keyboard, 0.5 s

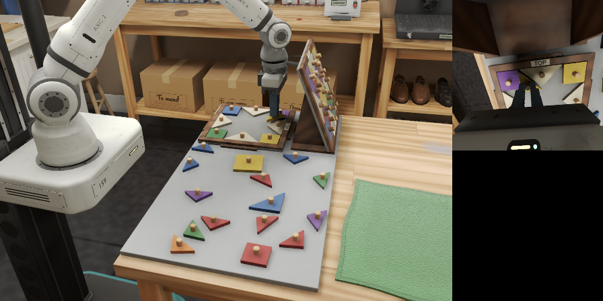R 113 548 1110, 1 100 0, -32 0 -95, 11. Base. Camera 1504, -2 52 85, 100 5 0

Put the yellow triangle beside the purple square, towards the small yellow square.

> d2 f14 s1 x11
